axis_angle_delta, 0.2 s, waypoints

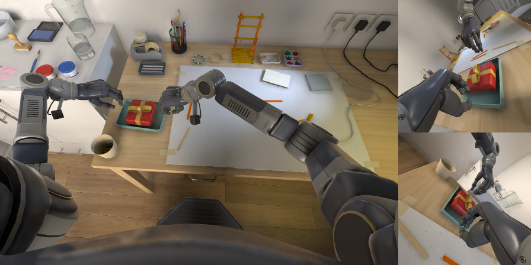R 481 133 68, 17 12 -98, 5 99 13, 3, tips 16 41 120, 23 59 123, 6 60 123, -10 40 64, -22 39 58. L 505 359 66, 16 -29 -94, -40 86 -33, 20, tips 15 -29 124, 23 -64 125, 6 -64 125, -10 -40 66, -22 -39 59. Camera 97 6 652, 46 3 -89, 6 -100 0

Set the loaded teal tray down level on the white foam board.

right position: 0.4 1.0 0.0; rotation: 0.89 -0.43 0.13 4.0; gripper: 0.8; thumb: -0.1 -0.6 0.3; index: 0.0 0.3 0.1; middle: 0.0 0.1 0.1; ring: 0.0 0.0 0.1; little: 0.0 0.0 0.1
left position: 0.0 0.2 0.0; rotation: 0.04 -0.38 -0.92 9.7; gripper: 2.0; thumb: 0.0 0.0 0.0; index: 0.0 0.0 0.0; middle: 0.0 0.0 0.0; ring: 0.0 0.0 0.1; little: 0.1 0.0 0.0
